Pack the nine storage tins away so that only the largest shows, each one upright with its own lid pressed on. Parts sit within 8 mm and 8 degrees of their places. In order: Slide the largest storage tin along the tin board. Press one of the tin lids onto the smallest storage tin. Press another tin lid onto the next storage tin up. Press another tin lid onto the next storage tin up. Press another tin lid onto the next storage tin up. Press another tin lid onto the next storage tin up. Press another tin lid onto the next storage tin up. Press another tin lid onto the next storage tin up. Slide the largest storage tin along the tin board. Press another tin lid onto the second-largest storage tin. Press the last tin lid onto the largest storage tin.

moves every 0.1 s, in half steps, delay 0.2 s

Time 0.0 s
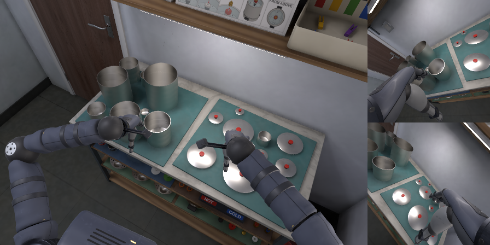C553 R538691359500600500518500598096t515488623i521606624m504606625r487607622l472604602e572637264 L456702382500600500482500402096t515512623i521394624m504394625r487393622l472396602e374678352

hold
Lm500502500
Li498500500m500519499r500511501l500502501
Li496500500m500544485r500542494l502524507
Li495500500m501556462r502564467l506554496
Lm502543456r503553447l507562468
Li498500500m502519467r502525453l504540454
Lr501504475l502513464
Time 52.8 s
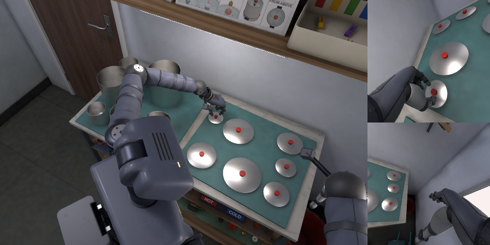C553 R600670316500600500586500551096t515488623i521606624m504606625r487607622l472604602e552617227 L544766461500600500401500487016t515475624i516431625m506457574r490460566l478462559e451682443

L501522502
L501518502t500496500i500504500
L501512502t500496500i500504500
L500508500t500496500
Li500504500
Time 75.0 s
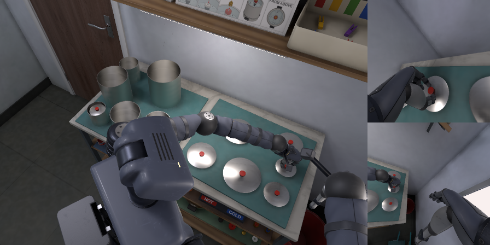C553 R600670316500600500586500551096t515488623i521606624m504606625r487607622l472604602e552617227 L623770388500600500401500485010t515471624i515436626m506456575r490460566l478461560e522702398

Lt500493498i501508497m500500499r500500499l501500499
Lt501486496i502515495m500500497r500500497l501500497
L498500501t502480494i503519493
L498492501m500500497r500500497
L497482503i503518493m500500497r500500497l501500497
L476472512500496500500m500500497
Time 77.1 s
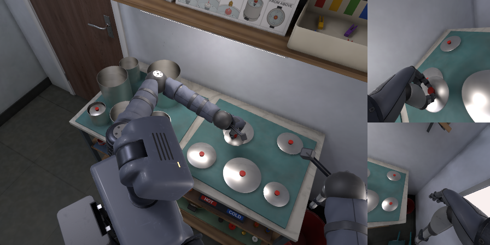C553 R600670316500600500586500551096t515488623i521606624m504606625r487607622l472604602e552617227 L556746418501600501429501429007t515469624i516440625m507455562r490457556l478458551e468687441

L403472544501464502500e423482508
L403472544501464502500e420478505
L403472544501464502500e418476501
L400474542499464503500
L402474542498462501500
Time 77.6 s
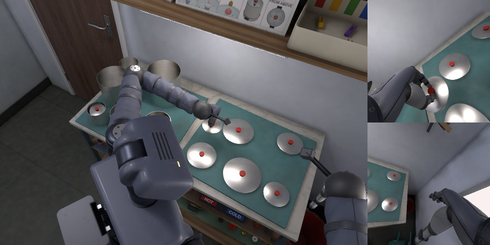C553 R600670316500600500586500551096t515488623i521606624m504606625r487607622l472604602e552617227 L529739430501600501457501410007t515469624i516440625m507455562r490457556l478458551e446682443

L403474544500462500500
L403474544501464502500
L403474544501464502500
L402476542499464503500
L402480542500464500500
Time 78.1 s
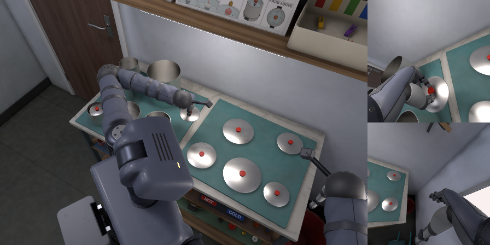C553 R600670316500600500586500551096t515488623i521606624m504606625r487607622l472604602e552617227 L503732442501600500490500401007t515469624i516440625m507455562r490457556l478458551e422679438

L399482539500464500500
L398482535501464502500
L397482531501464502500
L395484527501464502500
L395486519500466500500
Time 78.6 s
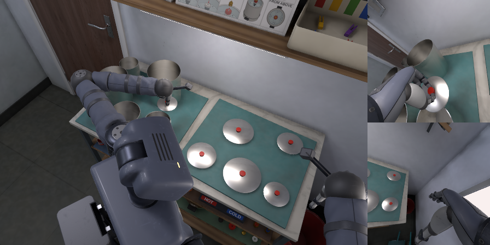C553 R600670316500600500586500551096t515488623i521606624m504606625r487607622l472604602e552617227 L475727451500600500523500403007t515469624i516440625m507455562r490457556l478458551e400676425

L393488513500466500500
L392488509500464500500e443502432
L391490507500464500500
L392492505499464503500
L392494505499464503500
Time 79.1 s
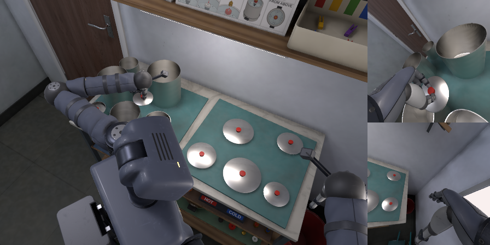C553 R600670316500600500586500551096t515488623i521606624m504606625r487607622l472604602e552617227 L449724455501600500551500414007t515469624i516440625m507455562r490457556l478458551e386675410

L392494505500464500500
L392494503500464500500e471502436
L390500504501464502500e477502442
L392508505501464502500e482500449
L397528508501464502500e488502462
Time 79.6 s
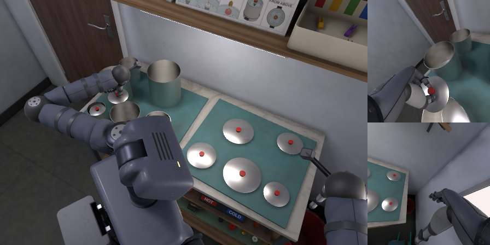C553 R600670316500600500586500551096t515488623i521606624m504606625r487607622l472604602e552617227 L417723456501600500579500438007t515469624i516440625m507455562r490457556l478458551e374675389

L406548509500466500500e491510473
L421568508500470500500
L432580505501474502500
L446576501501480502500
L461558498500486500500
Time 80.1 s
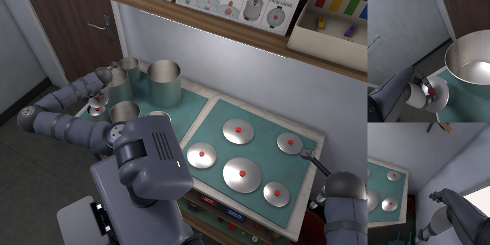C553 R600670316500600500586500551096t515488623i521606624m504606625r487607622l472604602e552616227 L393737458500600500593500464007t515469624i516440625m507455562r490457556l478458551e372677382

L480532498
hold
hold
hold
hold
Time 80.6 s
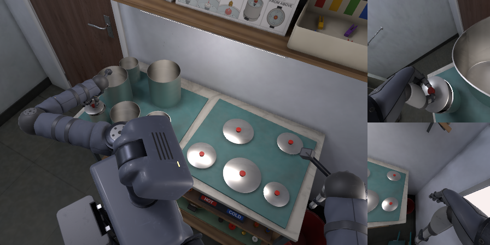C553 R600670316500600500586500551096t515488623i521606624m504606625r487607622l472604602e552616227 L388745458500600500595500470007t515469624i516440625m507455562r490457556l478458551e372679382

hold
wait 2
L503498501t503475490i504523490
L505500503503500501500t504473489i505525489
L507502502i503526488
L509502501501500502500i499527488
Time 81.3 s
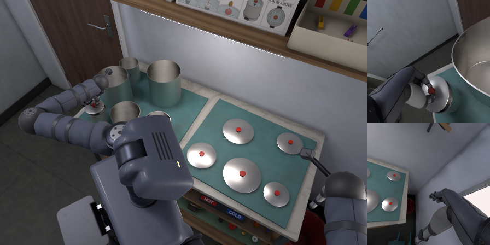C553 R600670316500600500586500551096t515488623i521606624m504606625r487607622l472604602e552616227 L388745458500600501595500470006t514468623i522440625m507455562r490457556l478458551e372679382

L507504502
L503508501
L501510502
L500510500
L500510500
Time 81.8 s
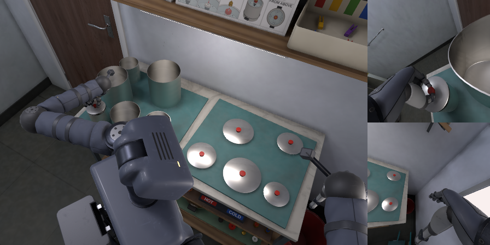C553 R600670316500600500586500551096t515488623i521606624m504606625r487607622l472604602e552616227 L389747458499600501595501470006t516468623i516439626m507455562r490457556l478458551e373679384

L500510500
L500510500
L500512500e500508500
L500516500e499512498
L500520500
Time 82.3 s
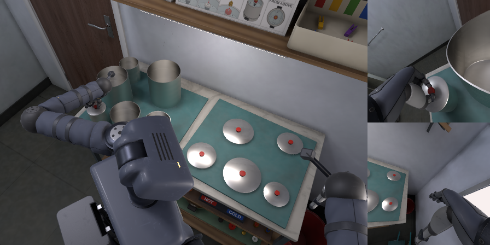C553 R601670315500600500586500551096t515488623i521606624m504606625r487607622l472604602e552617227 L389749458498600502595502470006t515468624i516440625m507455562r490457556l478458551e373680384

L498524501
L498528501t503474490
L499532503
L499538503
L496506508500500500500
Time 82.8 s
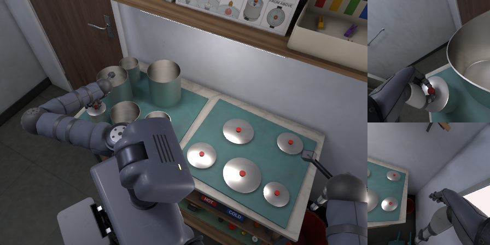C553 R601671314500600500586500551096t515488623i521606624m504606625r487607622l472604602e552616227 L389749458498600503595503470006t515468623i516440625m507455562r490457556l478458551e373681384

hold
hold
L498508501497500499500
hold
hold
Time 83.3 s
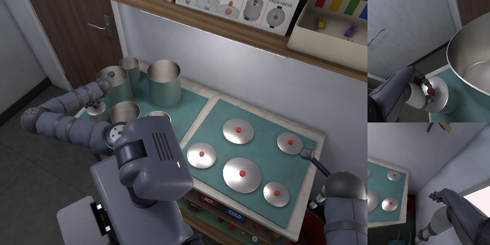C553 R600670316500600500586500551096t515488623i521606624m504606625r487607622l472604602e552617227 L389749459498600503595503470006t514469623i516440625m507455562r490457556l478458551e373680384

L501498504
L501486504
L499474503
L499464498
L501474496
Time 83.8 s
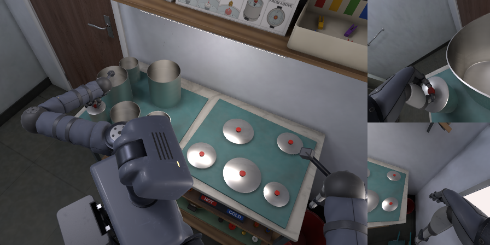C553 R600670316500600500586500551096t515488623i521606624m504606625r487607622l472604602e552617227 L389747460498600502595502470007t515469624i516440626m507455562r490457556l478458551e373679384

L501486497
hold
hold
hold
hold
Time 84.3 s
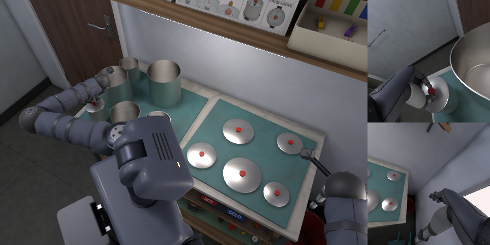C553 R600670316500600500586500551096t515488623i521606624m504606625r487607622l472604602e552617227 L389743459498600502595502470007t515469624i516440626m507455562r490457556l478458551e372678383

hold
L501498497
hold
hold
hold
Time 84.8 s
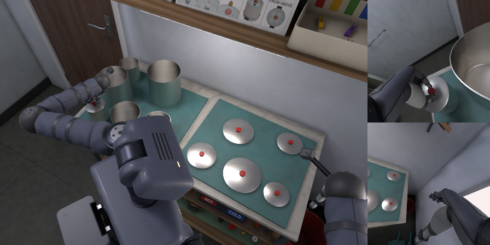C553 R600670316500600500586500551096t515488623i521606624m504606625r487607622l472604602e552617227 L389743459498600502595502470007t515469624i516440626m507455562r490457556l478458551e372678383

hold
Lt502474490i504527487
L492492507
L478484522500502500500
L462474539500506500500
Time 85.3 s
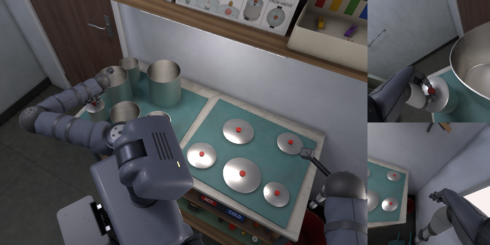C553 R600670316500600500586500551096t515488623i521606624m504606625r487607622l472604602e552617227 L388743460498600502595502470006t514469624i518440626m507455562r490457556l478458551e372678383

L447468552500510500500e502498508
L441462565501512502500t506474490
L442460575503516501500
L451458583502520499500
L461456588500522500500t507474490
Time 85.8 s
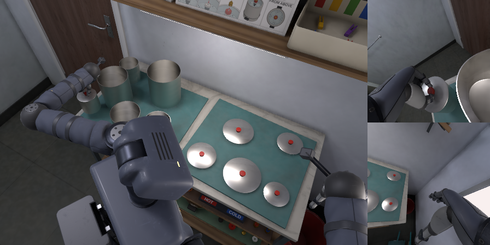C553 R600670316500600500586500551096t515488623i521606624m504606625r487607622l472604602e552617227 L375735475498600502592502461006t512468623i518440625m507455562r490457556l478458551e374676387

L475456594501522502500
L487458599503524501500
L503460600503528501500
L516460598503528501500
L532460595503528501500t507473490
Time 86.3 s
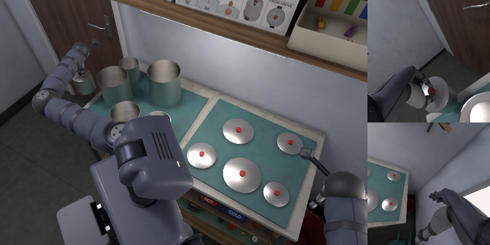C553 R600670316500600500586500551096t515488623i521606624m504606625r487607622l472604602e552617227 L369724500499600502581502442006t513469624i518440625m507455562r490457556l478458551e381675403

L548462590503530501500
L560464584501530502500
L572468576500528500500
L582472566502528499500
L590478557503528501500
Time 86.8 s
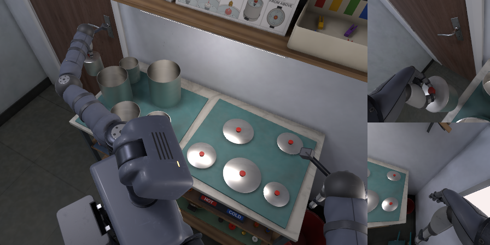C553 R600670316500600500586500551096t515488623i521606624m504606625r487607622l472604602e552617227 L382715524500600502563502422007t515469624i518440625m507455562r490457556l478458551e397675423

L595484547503526501500
L600490537500524500500
L598498530500522500500
L590506526502518499500
L576514520502516499500
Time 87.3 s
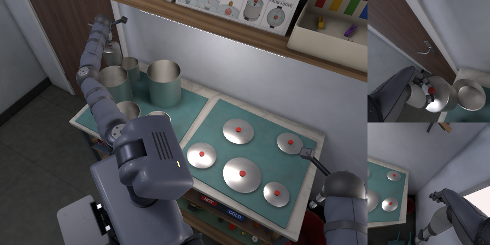C553 R600670316500600500586500551096t515488623i521606624m504606625r487607622l472604602e552617227 L407712536500600502543502410007t515469624i518440625m507455562r490457556l478458551e411676433

L561518514500512500500
L540514506500508500500
L517506501
hold
hold
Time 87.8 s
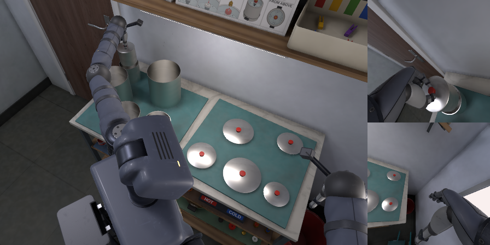C553 R600670316500600500586500551096t515488623i521606624m504606625r487607622l472604602e552617227 L421717540500600503534502406007t516469624i518440625m507455562r490457556l478458551e417677436

hold
hold
hold
hold
hold
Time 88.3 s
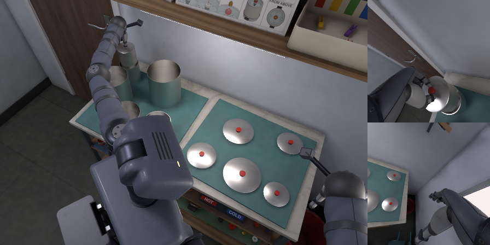C553 R600670316500600500586500551096t515488623i521606624m504606625r487607622l472604602e552617227 L421717540500600503534502406007t516469624i518440625m507455562r490457556l478458551e417677436

L498500501
L497504503497500499500
L499508503
L502512499
L499522498
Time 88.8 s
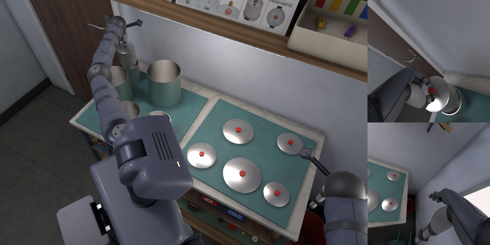C553 R600670316500600500586500551096t515488623i521606624m504606625r487607622l472604602e552617227 L420718540501600501534501406007t516469624i518440625m507455562r490457556l478458551e419677437

L499532496
L499546498
L500556500
L500560500
L499560498
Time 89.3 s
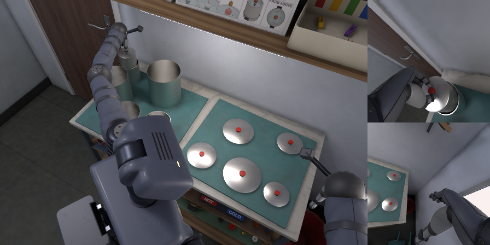C553 R600670316500600500586500551096t515488623i521606624m504606625r487607622l472604602e552617227 L420729540501600501534501406007t516469624i518440625m507455562r490457556l478458551e418679436

L497558499t505472489i502526488
L497552499
L499540498
L499530498
L499518498
